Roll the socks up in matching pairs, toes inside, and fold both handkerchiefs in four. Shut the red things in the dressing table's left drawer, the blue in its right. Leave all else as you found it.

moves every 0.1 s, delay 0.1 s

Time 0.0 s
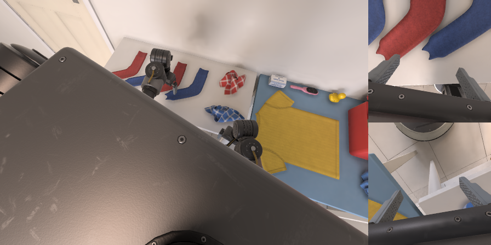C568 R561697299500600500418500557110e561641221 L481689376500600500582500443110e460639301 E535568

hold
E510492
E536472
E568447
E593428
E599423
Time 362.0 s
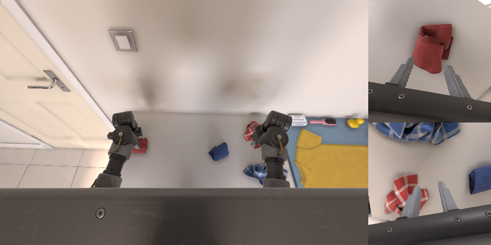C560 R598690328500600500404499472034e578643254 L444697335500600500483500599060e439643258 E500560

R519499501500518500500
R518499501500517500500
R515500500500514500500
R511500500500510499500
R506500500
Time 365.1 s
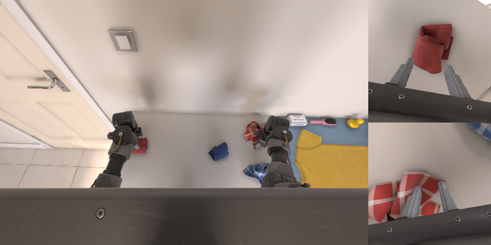C560 R609712337500600500442500418034e582639267 L444697335500600500483500599060e439643258 E500560

R500503500e497500502
R499504500
R499504500
R500504500
R501504500
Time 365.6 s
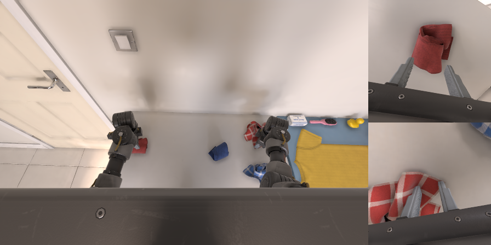C560 R608714337500600500442500418034e581639268 L444697335500600500483500599060e439643258 E500560

R500504500
R500504500
R500504500
R500500500
hold
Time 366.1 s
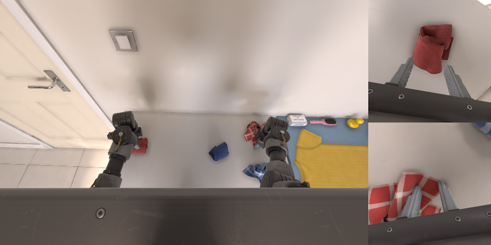C560 R609715338500600500442500418034e582639268 L444697335500600500483500599060e439643258 E500560

hold
hold
hold
hold
hold
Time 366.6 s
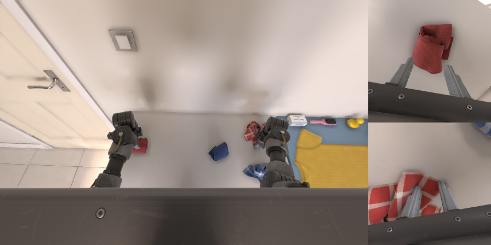C560 R609715338500600500442500418034e581639268 L444697335500600500483500599060e439643258 E500560

R500502500
hold
R500503500
R500503500500500500495
hold
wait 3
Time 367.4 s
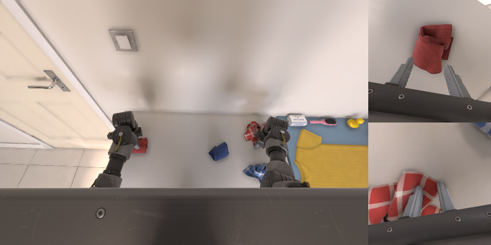C560 R609715338500600500442500418029e582639268 L444697335500600500483500599060e439643258 E500560

hold
R500502500500500500495
hold
R500503500500500500497
hold
R500503499500500500497
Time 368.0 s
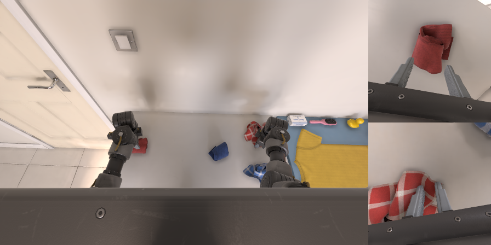C560 R609715338500600500442500418021e582639268 L444697335500600500483500599060e439643258 E500560

hold
R500503500500500500497
hold
R500503500500500500497
hold
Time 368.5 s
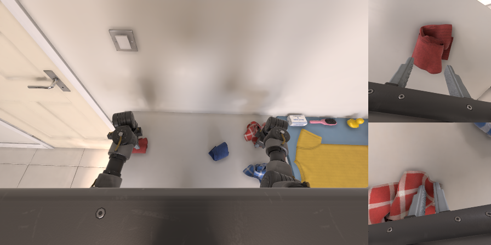C560 R609715338500600500442500418014e582639268 L444697335500600500483500599060e439643258 E500560

hold
hold
R500502500500500500493
R500502500500500500493
R500503499500500500495
hold
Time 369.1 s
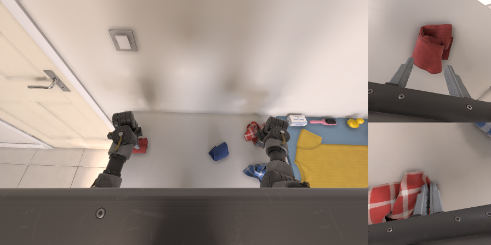C560 R609715338500600500442500418000e581639268 L444697335500600500483500599060e439643258 E500560

hold
hold
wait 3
Re508499498
Re513499498
Re515498499
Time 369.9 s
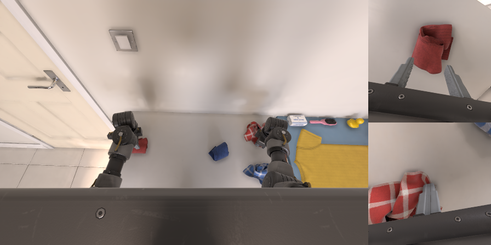C560 R609715338500600500442500418000e584639268 L444697335500600500483500599060e439643258 E500560

Re514498500
Re515497501
Re516496503
Re517495504
Re518494505
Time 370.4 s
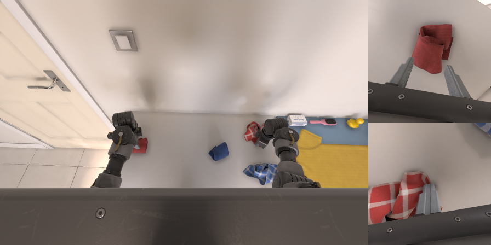C560 R609715338500600500442500418000e592637268 L444697335500600500483500599060e439643258 E500560

Re518493506
R500503500e519492507
Re519491508
Re520490509
Re520488509
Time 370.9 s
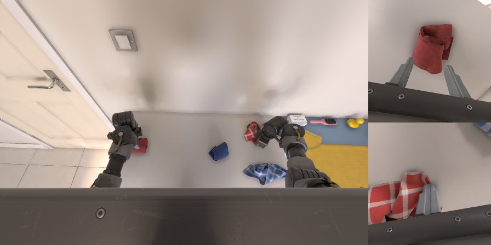C560 R609715338500600500442500418000e602633272 L444697335500600500483500599060e439643258 E500560

Re519488509
Re518487510
Re517487510
Re516487511
Re515486511
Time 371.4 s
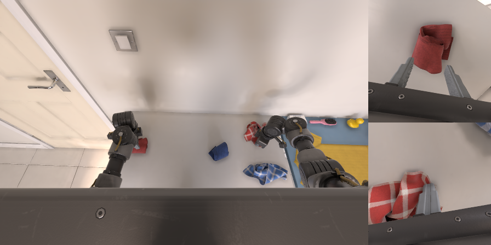C560 R609715338500600500442500418000e611626277 L444697335500600500483500599060e439643258 E500560

Re514486511
Re513486511
Re512486512
Re510486512
Re509486512
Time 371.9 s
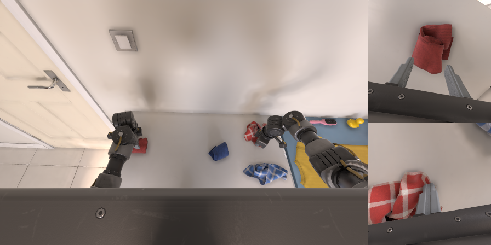C560 R608715338500600500442500418000e618619282 L444697335500600500483500599060e439643258 E500560

Re508487511
R501496499
R501488499500500501500
R501475501502500502500e518488495
R500466501502500503500e523483495
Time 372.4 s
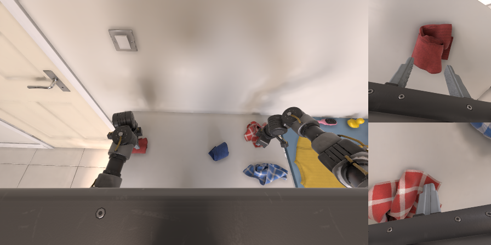C560 R608710338499600501442500418000e624613283 L444697335500600500483500599060e439643258 E500560

R500461501502500504500
R499460502502499504500
R500460504503500505500
R500460505505500506500
R500460505506501509500e525477489
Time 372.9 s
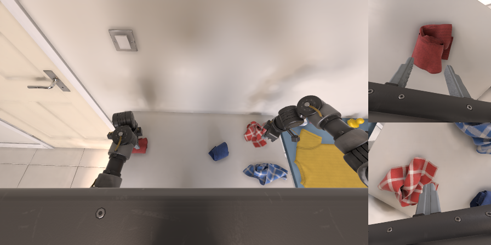C560 R608689339491599507442501418000e635605279 L444697335500600500483500599060e439643258 E500560

R499459505507501511500e526476487
R499459506508501512500e523479484
R498460507509501513500
R499459508509501513500
R498459506509501512500
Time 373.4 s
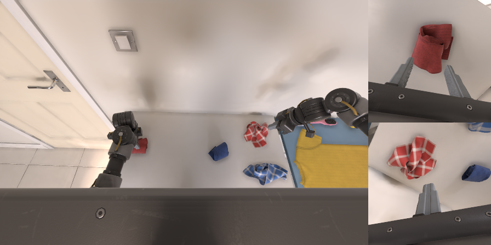C560 R608668343471593522440501420000e647595270 L444697335500600500483500599060e439643258 E500560

R498459505508501512500
R497460504508501512500
R495460502508500512500
R492460501508500511500
R489460501508501511500
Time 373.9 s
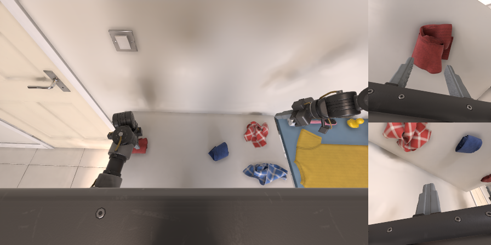C560 R605644344452579537439501421000e654586261 L444697335500600500483500599060e439643258 E500560

R486460501508500511500
R484461500508500511500
R484461499508500511500
R485467498506500510500
R488475499505500507500
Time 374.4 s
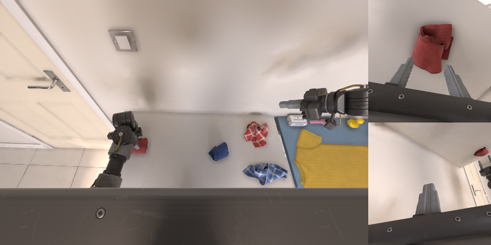C560 R597625344439564547439500421000e659579253 L444697335500600500483500599060e439643258 E500560

R493486500503500504500
R497495500
hold
R500500500
R500501500500500500510
R502508499498501498507
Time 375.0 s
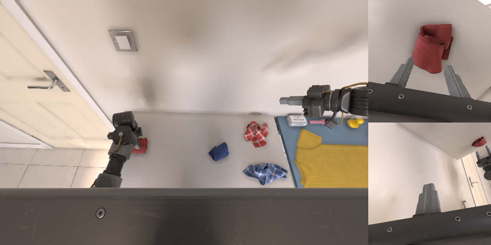C560 R596622344438562548439500421000e659578252 L444697335500600500483500599060e439643258 E500560

R504517499495502496511
R507530499492503494500
R510540500489504492515
R511544499488505490500
R511545498488505489507
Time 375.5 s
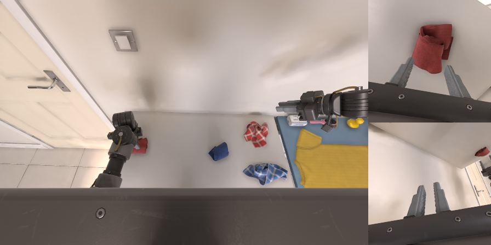C560 R600639344449575541434495425019e656584257 L444697335500600500483500599060e439643258 E500560

R510545497487505489500
R509543497487505489506
R508542497488506490500
R508542498489507491504
R507542498489509491500
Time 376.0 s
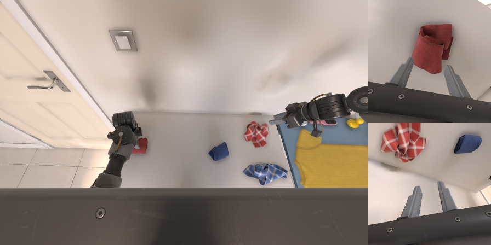C560 R605660342465590528426492433036e649594267 L444697335500600500483500599060e439643258 E500560

R507541497490511491504
R507540497491512492500
R506540497491512492504
R506539496491512492500
R506539496491512492504
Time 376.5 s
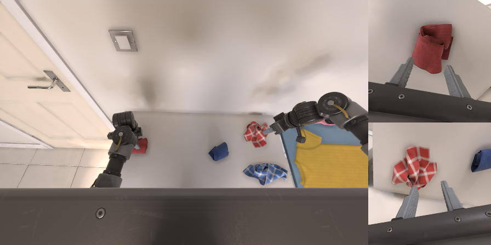C560 R608682341483597516413493450044e639603275 L444697335500600500483500599060e439643258 E500560

R505539496491512492500
R504537496491511492500
R503530496493509493500
R502522497495507494500
R501513498497504497500
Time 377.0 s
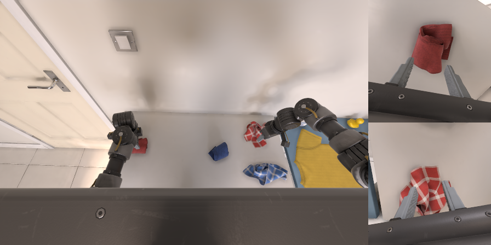C560 R611701339498600502405498469048e628610283 L444697335500600500483500599060e439643258 E500560

R501504499499502499503
R501500499
hold
hold
hold
